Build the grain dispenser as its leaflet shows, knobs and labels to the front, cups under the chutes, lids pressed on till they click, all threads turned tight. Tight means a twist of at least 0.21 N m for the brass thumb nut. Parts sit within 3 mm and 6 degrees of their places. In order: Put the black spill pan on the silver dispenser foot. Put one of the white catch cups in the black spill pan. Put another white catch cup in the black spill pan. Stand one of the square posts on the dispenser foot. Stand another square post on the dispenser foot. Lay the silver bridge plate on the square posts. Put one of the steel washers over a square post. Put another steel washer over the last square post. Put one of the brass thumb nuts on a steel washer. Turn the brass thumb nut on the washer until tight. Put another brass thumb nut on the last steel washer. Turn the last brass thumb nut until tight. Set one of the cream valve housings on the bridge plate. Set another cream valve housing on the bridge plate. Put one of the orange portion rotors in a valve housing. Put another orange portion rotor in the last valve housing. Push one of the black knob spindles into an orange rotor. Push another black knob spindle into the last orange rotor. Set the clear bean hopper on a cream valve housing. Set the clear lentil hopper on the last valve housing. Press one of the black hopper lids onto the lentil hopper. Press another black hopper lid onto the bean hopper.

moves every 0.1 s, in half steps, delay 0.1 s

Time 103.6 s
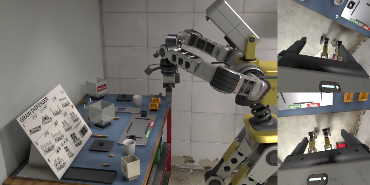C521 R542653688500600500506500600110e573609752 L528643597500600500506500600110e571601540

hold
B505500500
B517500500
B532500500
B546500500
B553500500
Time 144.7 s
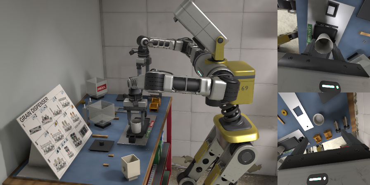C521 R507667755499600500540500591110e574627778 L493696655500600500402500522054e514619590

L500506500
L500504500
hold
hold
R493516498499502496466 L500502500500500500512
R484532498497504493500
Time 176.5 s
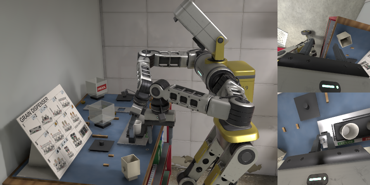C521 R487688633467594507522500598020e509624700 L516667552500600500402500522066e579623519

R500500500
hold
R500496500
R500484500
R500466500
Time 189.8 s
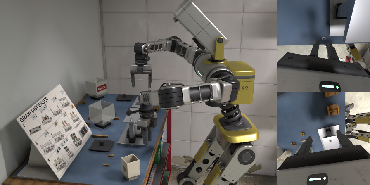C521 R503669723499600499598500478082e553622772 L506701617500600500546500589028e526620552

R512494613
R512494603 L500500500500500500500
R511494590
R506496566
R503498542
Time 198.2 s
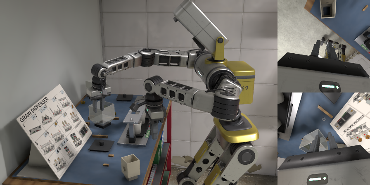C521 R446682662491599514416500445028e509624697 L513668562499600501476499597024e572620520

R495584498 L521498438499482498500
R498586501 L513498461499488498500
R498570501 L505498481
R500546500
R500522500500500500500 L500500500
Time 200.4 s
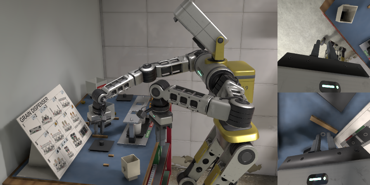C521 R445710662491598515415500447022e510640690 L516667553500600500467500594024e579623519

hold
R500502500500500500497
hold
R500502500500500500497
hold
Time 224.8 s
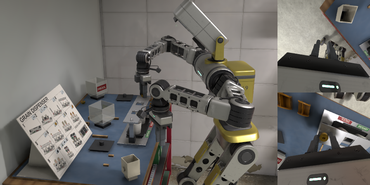C521 R504678706499600501544502410036e543620766 L516667553500600500467500594024e579623519

R500500500500396500500
R500500500499396498500
R500500500502398499500
R500500500502398499500e499496498
R500500500502396499500
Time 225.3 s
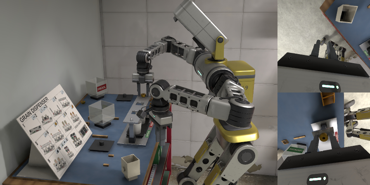C521 R504678706498600501599502487036e544621767 L516667553500600500467500594024e579623519

R498500501502396499500
R501500502501396497500
R500500500501398497500
R500500500502398499500e500496500
R500500500502396499500
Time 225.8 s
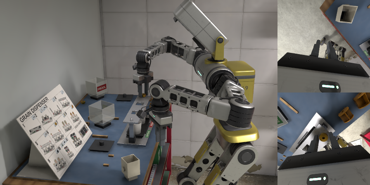C521 R504678706499600501566500575036e544621767 L516667553500600500467500594024e579623519

R500500500502396499500
R500502500502396499500
R500500500502396499500
R500500500502400499500e499496498
R500500500501432497500
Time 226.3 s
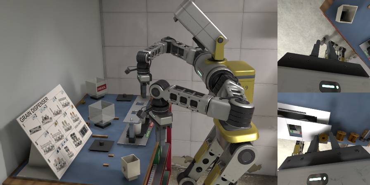C521 R504678706498600501474498596036e544622767 L516667553500600500467500594024e579623519

hold
R500500500500496500500
R500500500500500500486
hold
hold
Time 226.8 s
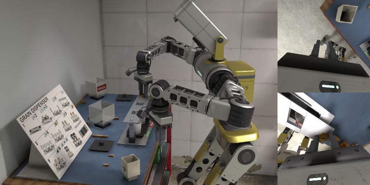C521 R504678706499600501446498584025e543621766 L516667553500600500467500594024e579623519

hold
R500500500500502500494
R500500500498536501500
R500500500499578503500
R500500500499598503500
R498500501498602501500
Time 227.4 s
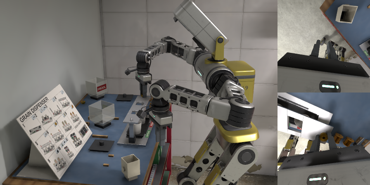C521 R505678706499600501472498596026e543621767 L516667553500600500467500594024e579623519

R498500501498604501500e499494498
R500500500499604503500
R500500500499604503500
R500500500499604503500
R498500501499602503500e503494501
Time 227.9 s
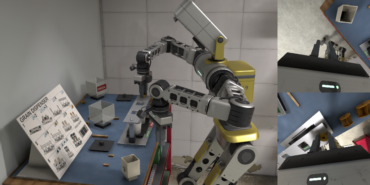C521 R505678706499600501571499570026e543621766 L516667553500600500467500594024e579623519

R498500501499602503500
R498500501499604503500
R500500500499604503500
R500500500499604503500
R500500500499604503500e503494501
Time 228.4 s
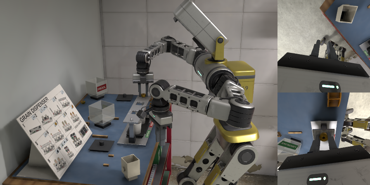C521 R504678706500600501599500490026e543621766 L516667553500600500467500594024e579623519

R498500501499604503500
R498502501500604504500
R498502501500604504500
R500500500499602503500e503496501
R500500500499602503500
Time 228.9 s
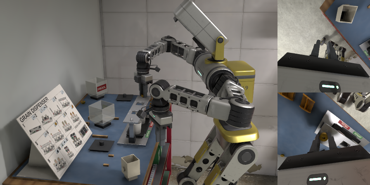C521 R504678706499600501538501407026e544620767 L516667553500600500467500594024e579623519

R500502500501604502500
R500502500498604501500
R498502501498604501500e499494498
R500502500498604501500
R500502500499604503500
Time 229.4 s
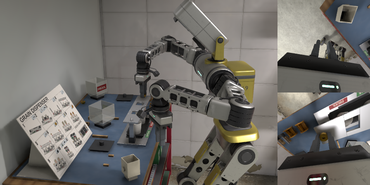C521 R504678706499600501444500417026e544619766 L516667553500600500467500594024e579623519

R500502500499604503500
R500502500498602501500
R498502501498602501500e503492501
R498502501499602503500
R499500498499570503500
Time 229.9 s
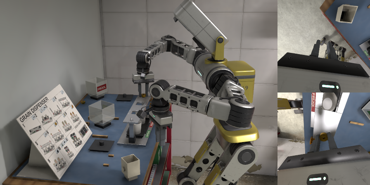C521 R504678706499600501400500490026e544619766 L516667553500600500467500594024e579623519

hold
hold
R498500501
R498500501501500502510
hold
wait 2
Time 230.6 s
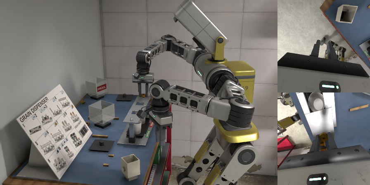C521 R504678706499600501402499521026e544618766 L516667553500600500467500594024e579623519

hold
hold
R500500500500498500500
R502500499500466500500
R500500500500424500500
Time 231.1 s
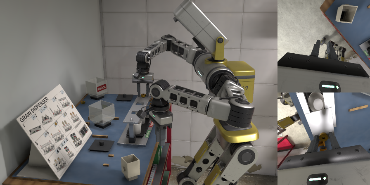C521 R504678706499600501402499517036e544618766 L516667553500600500467500594024e579623519

R500502500502402499500
R500502500502396499500
R500500500502396499500e499496498
R500500500502398499500
R500500500501396497500
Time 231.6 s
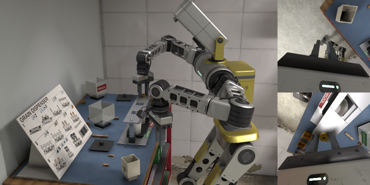C521 R504678706498600501434500425036e544619766 L516667553500600500467500594024e579623519

R500500500501396497500
R500500500500398500500
R500500500502396499500e500498500
R500500500502396499500
R500500500502398499500
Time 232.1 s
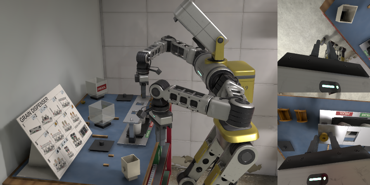C521 R504678706499600501517502401036e544620766 L516667553500600500467500594024e579623519

R501500502502398499500
R500500500502396499500e499496498
R500500500501396497500
R500500500501396497500
R500500500502396499500
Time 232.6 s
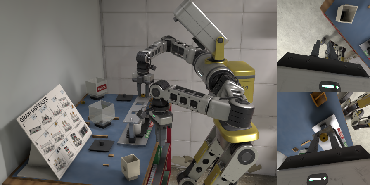C521 R504678706499600501591502459036e544620766 L516667553500600500467500594024e579623519

R500500500500396500500
R500500500501398497500e500496500
R500500500502398499500
R500500500502396499500
R500500500501396497500
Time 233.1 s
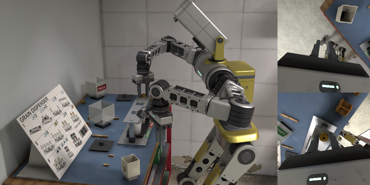C521 R504678706498600501585501553036e544620767 L516667553500600500467500594024e579623519

R500500500501396497500
R500500500502396499500e499496498
R500500500502398499500
R500500500502398499500
R500500500502396499500
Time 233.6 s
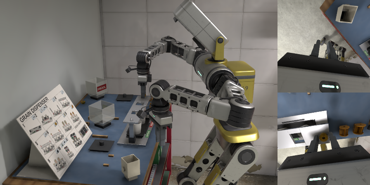C521 R504678706499600501493498600036e543621766 L516667553500600500467500594024e579624519

R500500500499400498500
R500500500499432498500
R500500500500472500500
hold
R500500500500500500465
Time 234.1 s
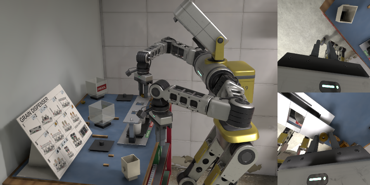C521 R504678706499600501445499584036e544622767 L516667553500600500467500594024e579623519

hold
hold
hold
R500500500500504500500
R500500500500538500500e499490498
R500500500500580500500
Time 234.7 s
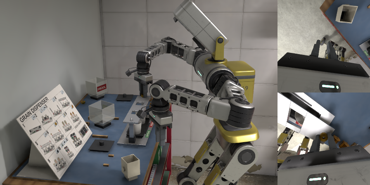C521 R504678706499600501446499584025e544622767 L516667553500600500467500594024e579623519

R500500500500600500500
R500500500499604503500
R498500501499606503500
R498500501499608503500e499496498
R498500501499606503500
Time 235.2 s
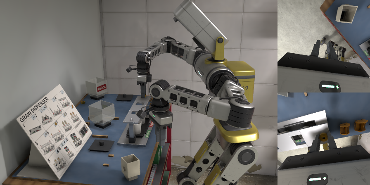C521 R504678706499600501541499591025e543621766 L516667553500600500467500594024e579623519

R498500501499606503500
R498500501499606503500
R500500500499606503500e503494501
R500500500499606503500
R498500501499606503500
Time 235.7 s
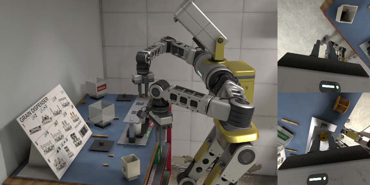C521 R504678706500600501597500524025e543621766 L516667553500600500467500594024e579624519

R498500501500608504500
R498500501500608504500
R498500501500606504500e503494501
R498500501499606503500
R498500501499606503500
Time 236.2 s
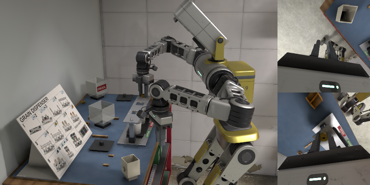C521 R504678706500600501565501424025e544620766 L516667553500600500467500594024e579623519

R500500500500606504500
R500500500501606502500e500494500
R501500502499606503500
R500500500499590503500
R500500500500570500500
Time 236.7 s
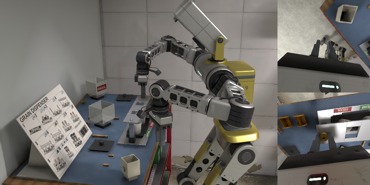C521 R504678706499600501472501404025e544620766 L516667553500600500467500594024e579623519

R498500501500560500500
R500500500498556501500
R500500500498538501500
R500500500500518500500
hold
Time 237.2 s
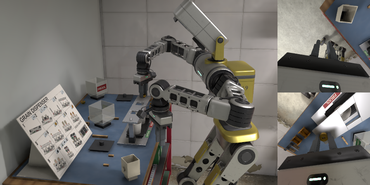C521 R504678706499600501434500425026e544620767 L516667553500600500467500594024e579623519

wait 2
R500502500500502500511
R500502500500500500500
hold
R500500500
R500488500e502488499
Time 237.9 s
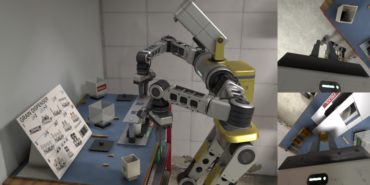C521 R504678706499600501434500425026e544620766 L516667553500600500467500594024e579623519

R500474500
R500466500
R500466500
R500480500
hold
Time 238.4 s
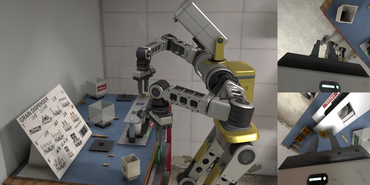C521 R504671706499600501434500425037e544617766 L516667553500600500467500594024e579624519

hold
B500500501
B500500508
B500500520
L501500497 B500500535
B500500548
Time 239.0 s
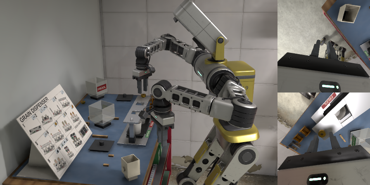C521 R502671702499600501437500423037e537617763 L520667549500600500463500593024e587624518

R499500498 B500500559
L502500499500498500500 B500500566
B500500571
B500500572
B500500570
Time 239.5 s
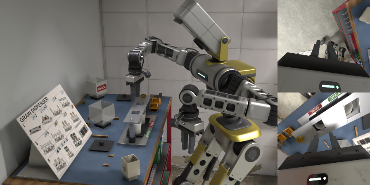C521 R492671677499600501457500410037e510617744 L547667533500600500441500581024e620624519

B500500565
B500500557
B500500546
B500500533
L498500501 B500500519
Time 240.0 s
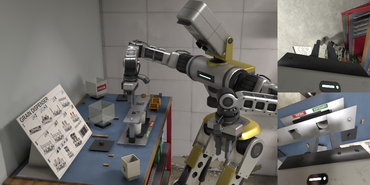C521 R488671654499600500478500403037e493617725 L573667525500600500425500566024e646624526

R501500502
L498500501
L498500501
hold
hold
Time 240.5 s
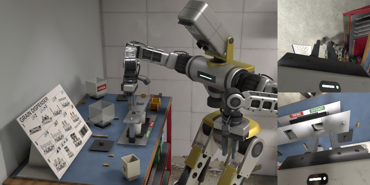C521 R488671652498600500480500402037e493617724 L575667525500600500424500565024e646624527

R490502513501502502500
R479504529501506504506
R464506552501510508500
R450506571502514512500
R439508586506518515500
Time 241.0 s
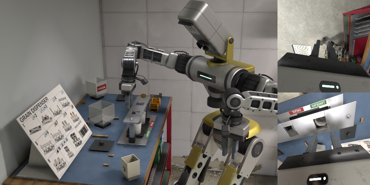C521 R482672660494600501474500403043e498620733 L575667525500600500424500565024e646624527

R432510595506520517500
R431510598506520517500
R431508598506520517500
R429508598506520517500
R429508600508520516500
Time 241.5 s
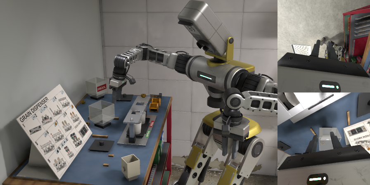C521 R466674684482598508458500409043e508626744 L575667525500600500424500565024e646624527

R431512599508520516500
R431514598510520515500
R431518598510520515500
R431522598510518513500
R432524597510518513500
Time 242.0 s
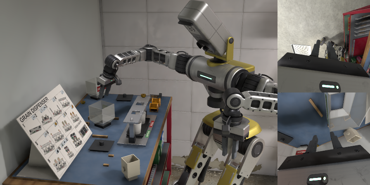C521 R448678712471593521442500419043e515629750 L575667525500600500424500565024e647624527

R432526597512520515500
R434530596512520515500
R434530594511518513500
R434530594511518513500
R435530594511518513500
